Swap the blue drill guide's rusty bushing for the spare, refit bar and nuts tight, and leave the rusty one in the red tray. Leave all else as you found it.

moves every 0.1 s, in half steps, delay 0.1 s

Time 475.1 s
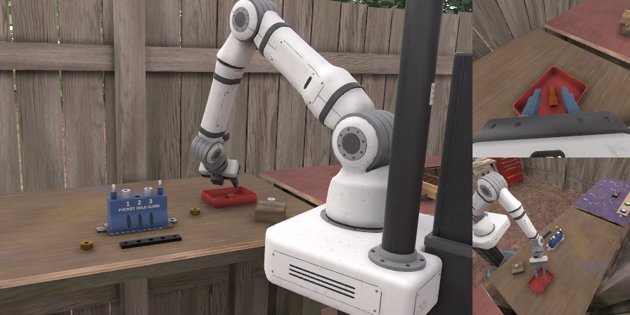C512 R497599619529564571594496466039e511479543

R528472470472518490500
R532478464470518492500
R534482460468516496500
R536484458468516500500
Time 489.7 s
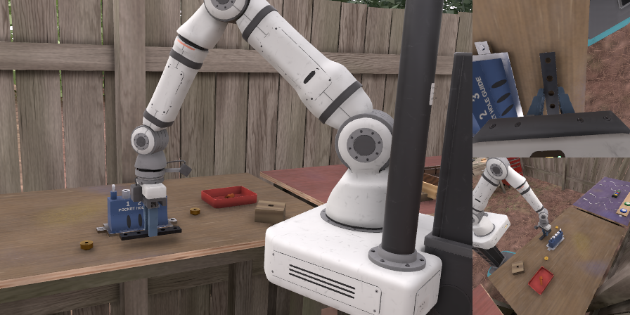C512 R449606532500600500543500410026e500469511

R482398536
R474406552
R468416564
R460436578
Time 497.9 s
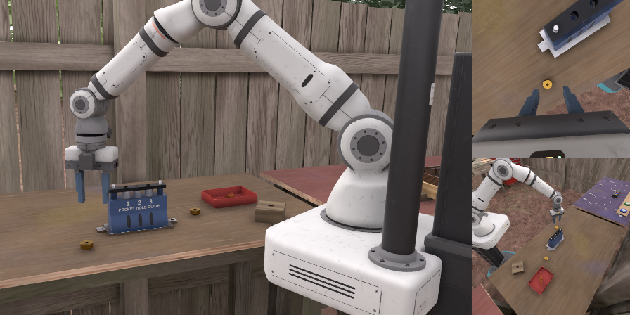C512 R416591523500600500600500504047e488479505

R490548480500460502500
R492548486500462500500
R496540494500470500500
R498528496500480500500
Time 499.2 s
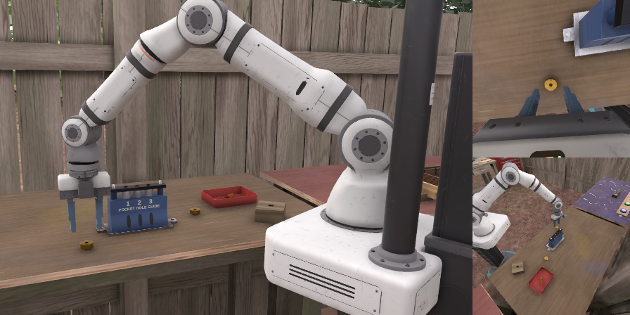C512 R414605519500600500592500540045e483487504

R498528500500472502500
R500532500500470500500
R500532500500476500500
R500526500500484500500
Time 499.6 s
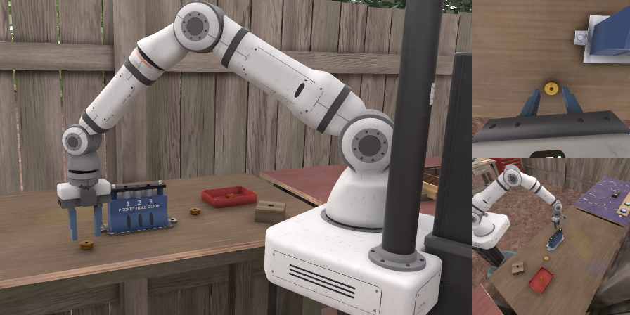C512 R413611519500600500582500557044e480490504

R500520500
R500514500
hold
hold
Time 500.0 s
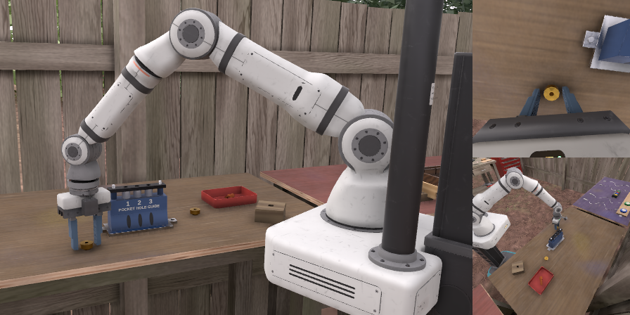C512 R413615519500600500579500561044e479493505

R502498500500500500472
hold
hold
hold
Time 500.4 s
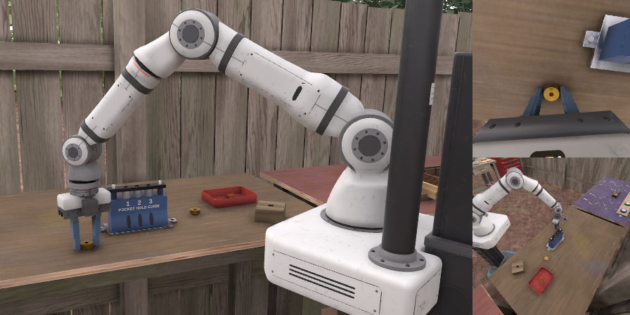C512 R413615519500600500579500561029e479492505

hold
hold
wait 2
R500482500
R500462502500498500500
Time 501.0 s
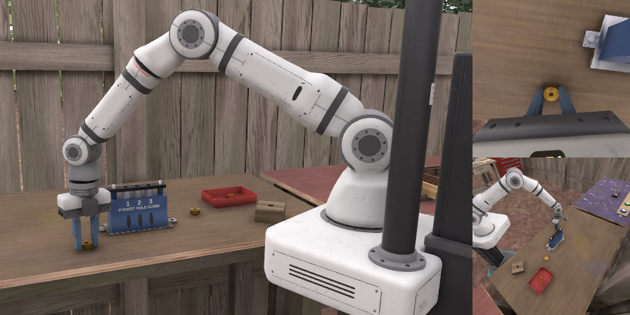C512 R413614519500600500579500561028e480492504

R502436506500494502500
R504416514500488500500
R508402528500486500500
R512402542500484500500
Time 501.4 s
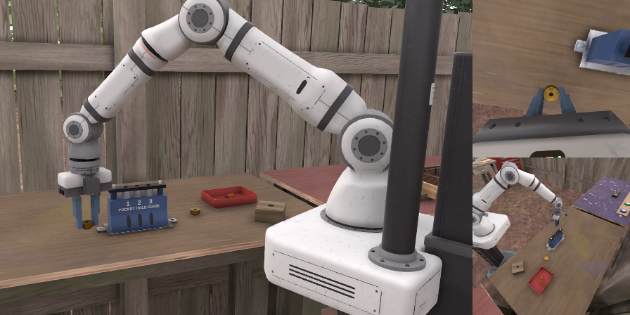C512 R414597523500600500575500567028e486482505

R516410560498484500500
R520422574500484498500
R524440588500484498500
R524458592500484500500
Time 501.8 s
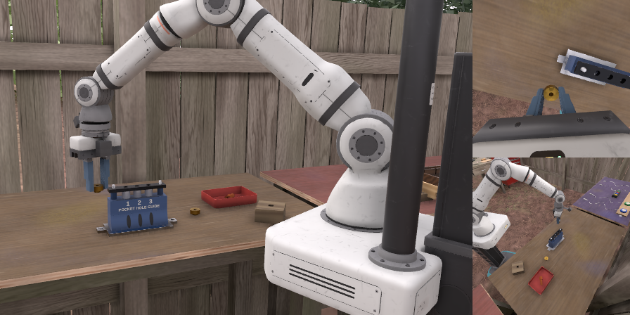C512 R418580538500600500566500575028e494475511

R522486582500488500500
R516510564500490500500
R510524534
R504526512
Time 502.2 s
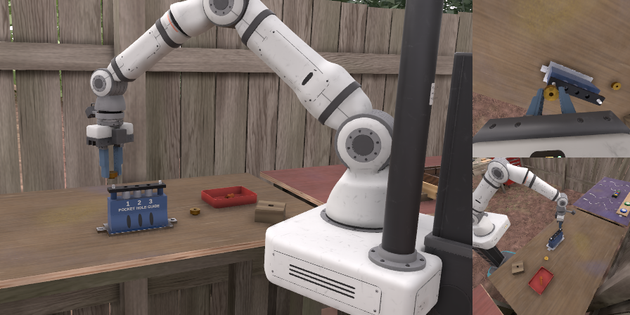C512 R422581551500600499560501580028e495476518

R502516500502498500500
hold
hold
hold
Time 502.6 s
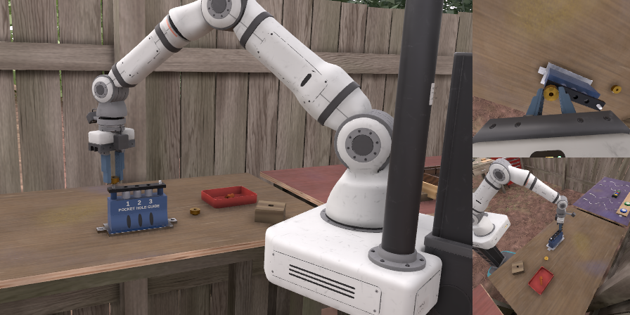C512 R422583552500600500560500580028e495477518

R500504500
R500506500
R500508500
R500508498
R500508498
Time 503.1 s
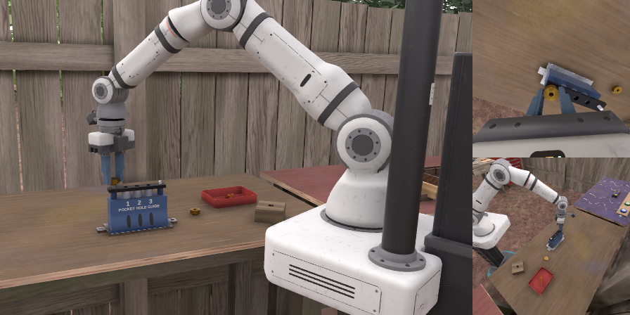C512 R422584552500600500560500580028e494478518

R500506500500508502500
R500504500500544502500
R500504500500582500500
R500504500500602498500
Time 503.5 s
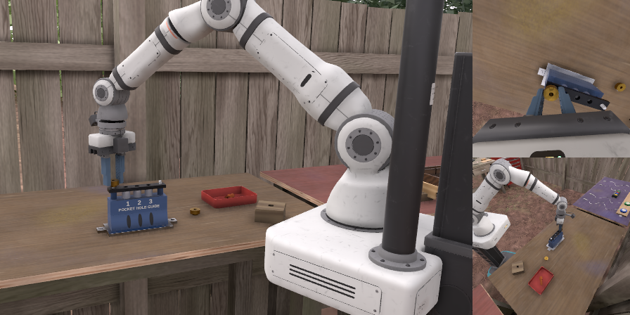C512 R422585552499600500575500566027e494478518

R500504500500608498500
R500504500500608498500
R500504500500608498500
R500504500500608498500
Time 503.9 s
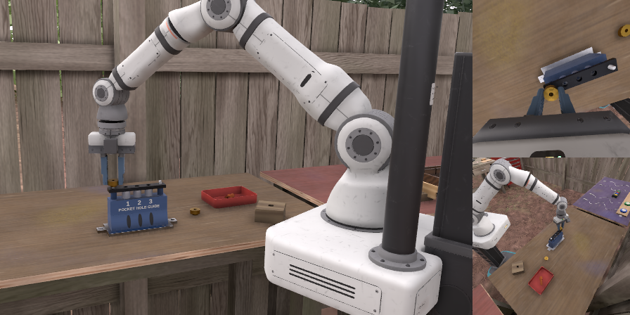C512 R422585552499600500600501495027e494478518

R500504500500608498500
R500504500498608498500
R500504500498608498500
R500504500500608498500
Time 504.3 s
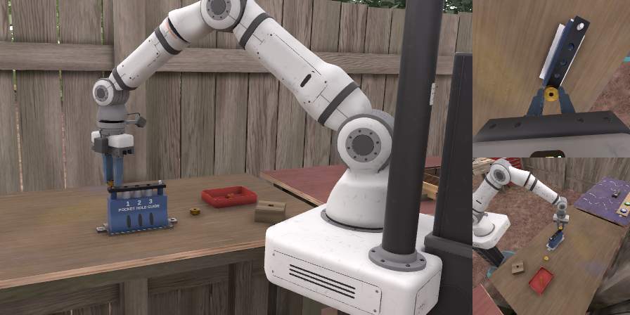C512 R422585552499600500567500426027e494478518

R500504500500608498500
R500504500500608498500
R500504500500608498500
R500502500498608498500
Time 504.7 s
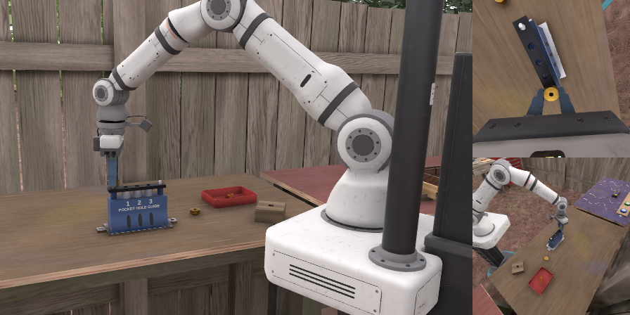C512 R422585552500600500495500400027e494478518

R500502498498608500500
R500502498500608500500
R500502498500602500500
R500502498500578500500
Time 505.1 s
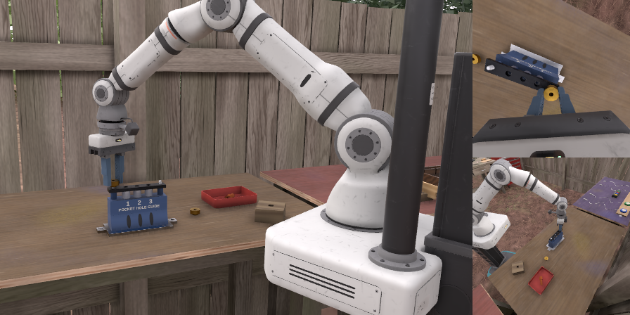C512 R422585552500600500426500433027e494478518

R500502498500552500500
R500502498500538500500
R500502498498534500500
R500502498498534500500
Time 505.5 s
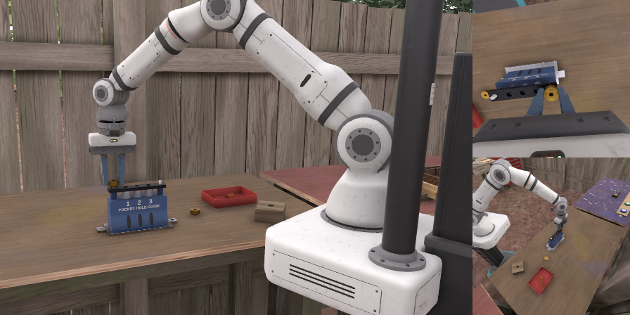C512 R422585552499600500406500466027e494478518

R500502498500540498500
R500502498500564498500
R500502498500590500500
R500502498500604500500
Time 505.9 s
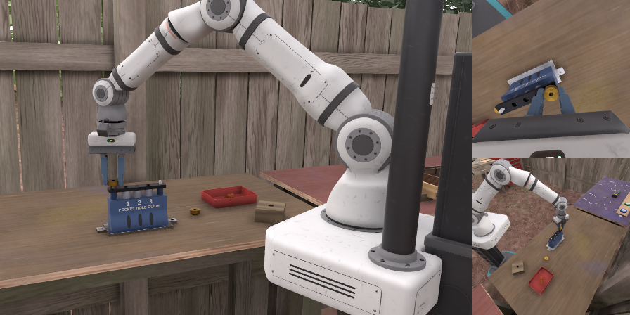C512 R422585552500600500400500506027e494478518

R500502498500606498500
R500502498500606498500
R500502498500606500500
R500502498500608500500
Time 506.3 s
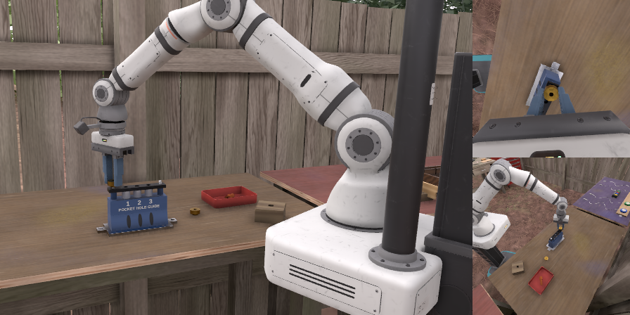C512 R422585552499600500433499574027e494478518

R500502498498608498500
R500502498498606498500
R500502498500598500500
R500502500500564500500
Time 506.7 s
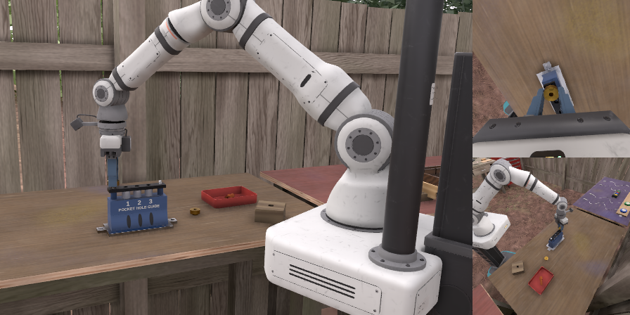C512 R422585552500600500504500600027e494478518

hold
hold
hold
R500502500498500500510
hold
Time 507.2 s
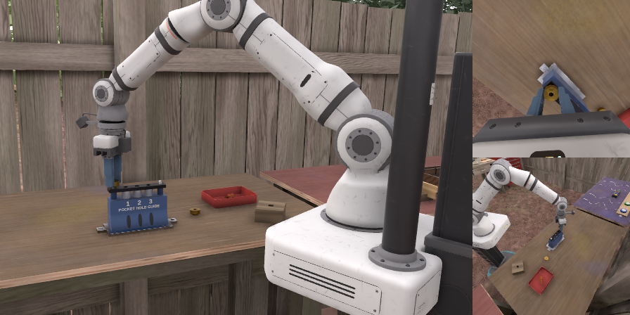C512 R422585552499600500523500597027e494478518

hold
hold
R500498500
hold
hold
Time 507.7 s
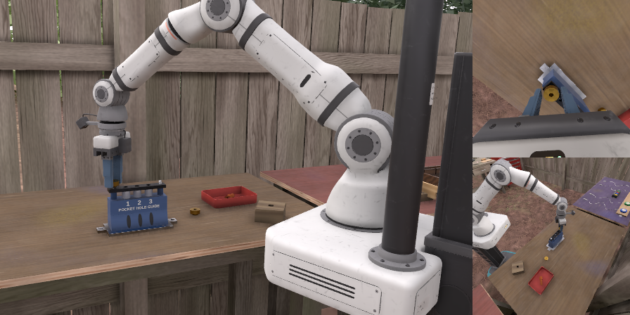C512 R422586552500600499523501597037e494478518

R500500500500454500500
R500498500500406500500
R500498500500386500500
R500498500500386502500
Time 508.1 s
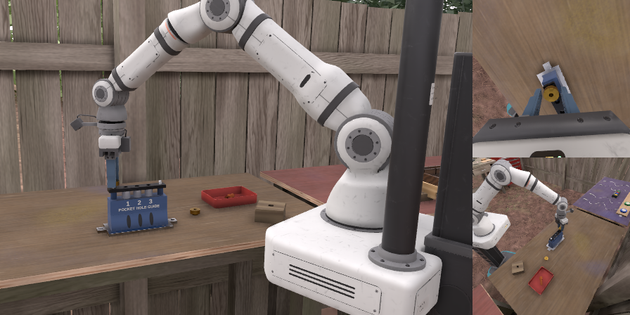C512 R422585552500600500470500595037e494478518

R500500500500386502500
R500500500500386500500
R500500498500386500500
R500500498500386500500
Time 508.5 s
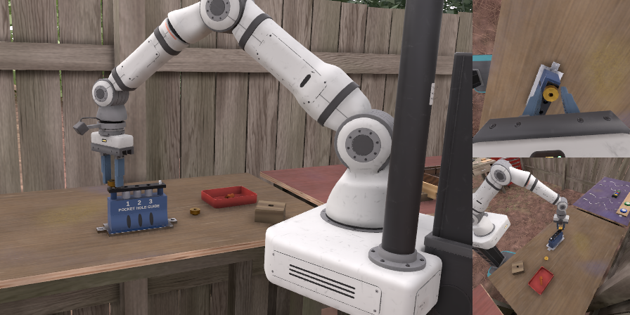C512 R422586552500600500409500541037e494478518

R502498500500386502500
R502500500498386502500
R500500500500388500500
R500500500500386500500
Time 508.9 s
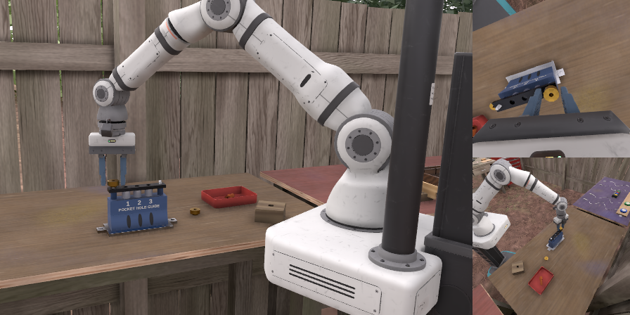C512 R422586552500600500408499460037e494478518

R500498500500386500500
R500498500500386500500
R500500500500386500500
R500500500500386500500
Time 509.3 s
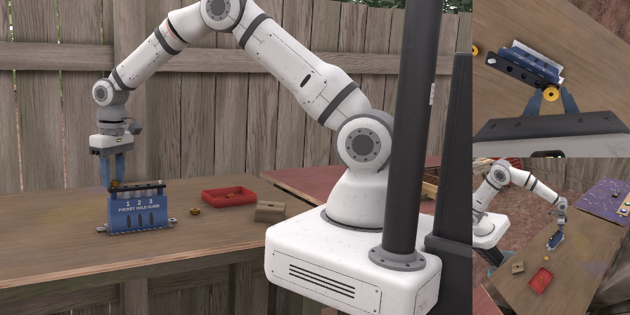C512 R422585551500600500468500405037e494478518

R500500500500386502500
R500500500500386502500
R502500500500386500500
R502500500500386500500
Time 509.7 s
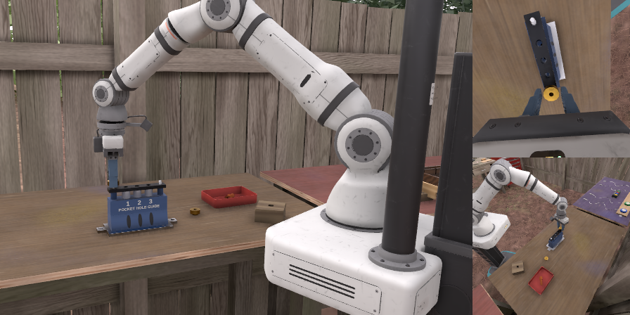C512 R422585552500600500549500413037e494478518

R500500500500386500500
R500498500500386500500
R500498500500386500500
R500500500500386502500
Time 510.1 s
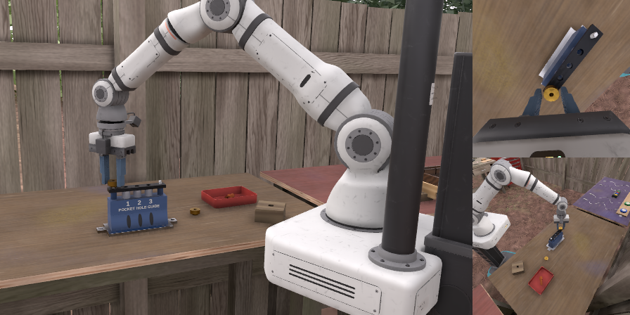C512 R422585552500600500598500478037e494478518

R500500500500386502500
R500500500500386500500
R500498498500386500500
R500500498500394500500
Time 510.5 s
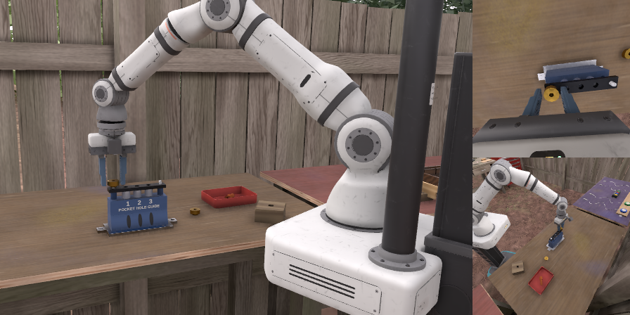C512 R422585552500600500581500558037e494478518

R502500500500434500500
R500500500500476500500
hold
R500498500500500500479
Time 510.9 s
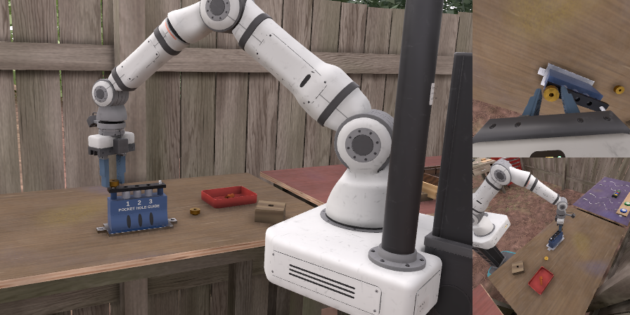C512 R422585551500600500561500579037e494478518

hold
hold
hold
hold
hold
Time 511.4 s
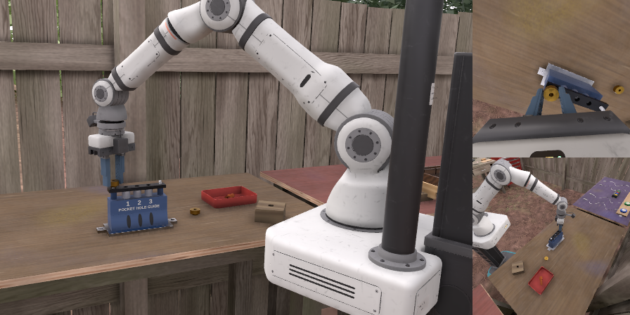C512 R422585552500600500561500579029e494478518

R500500498500508500500
R500500498500546500500
R500500498500588500500
R500500498500610500500
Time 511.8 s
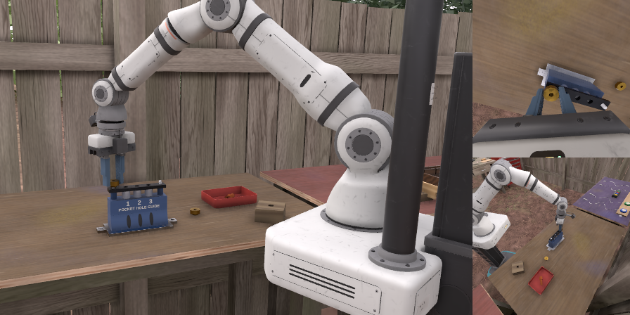C512 R422585552500600500577500564029e494478518

R500500498500614500500
R500500498500616500500
R500500498500616500500
R500500498500616500500
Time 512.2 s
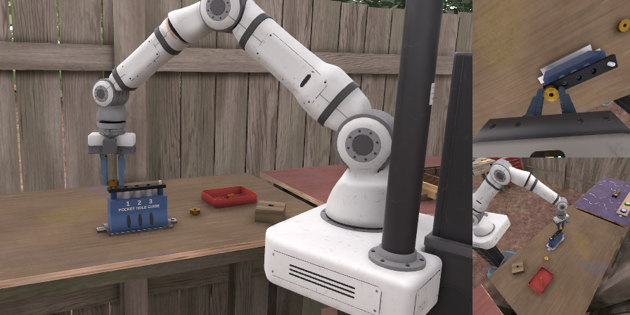C512 R422585552500600500599500486029e494478518

R500500498500616498500
R500500498500616498500
R500500498500614500500
R498500498500614500500
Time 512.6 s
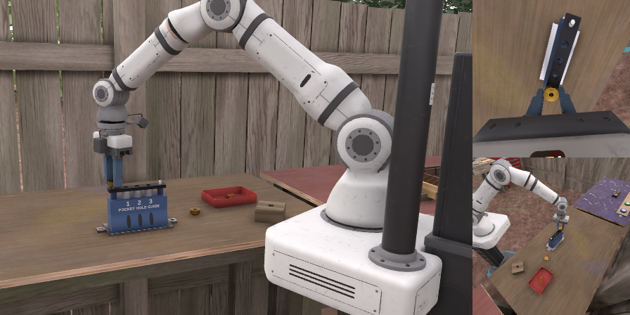C512 R422585552500600500556500417029e494478518

R498500498500616498500
R498500500500616500500
R498500500500614500500
R498500500500614500500
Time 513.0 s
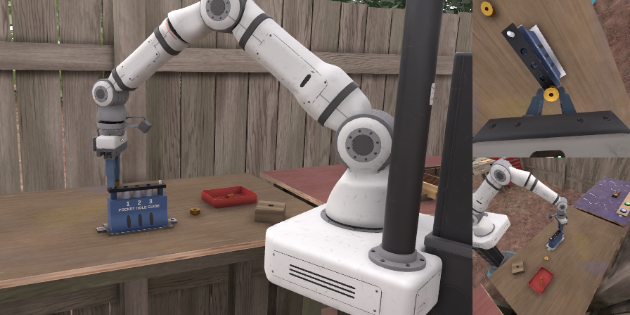C512 R422585552500600500476500403029e494478518

R498500500500614500500
R498500500500614500500
R500500500500614500500
R500500500500614500500
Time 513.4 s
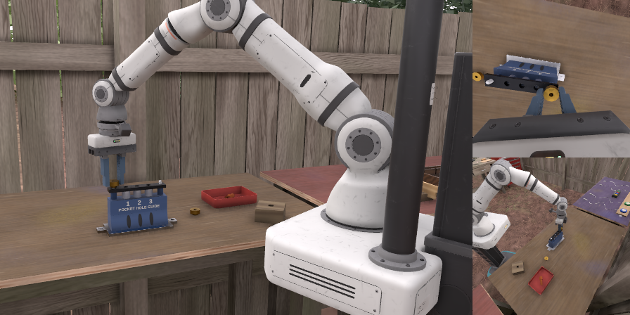C512 R422586551500600500412500453029e494478518

R500500500500614500500
R500500500500614498500
R500500500500614498500
R500500500500614498500
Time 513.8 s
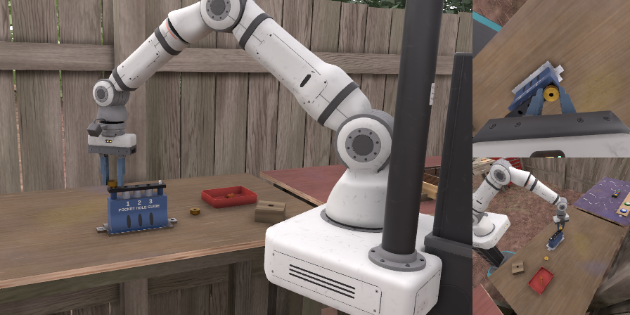C512 R422586551500600500406500534029e494478518

R500500500500614498500
R500500500500614498500
R500500500500614498500
R500500500500614498500
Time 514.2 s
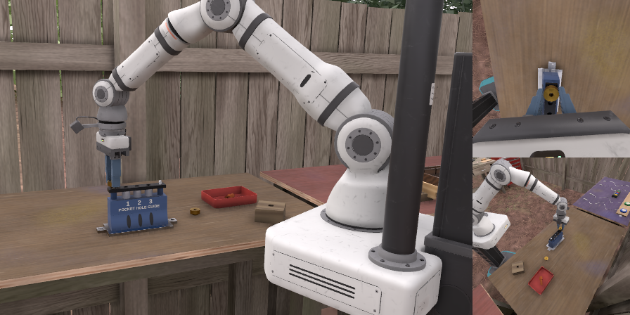C512 R422586552499600500462500593029e494478518

R500500500500608500510
R500500500500568500508
R500500500500526500500
hold
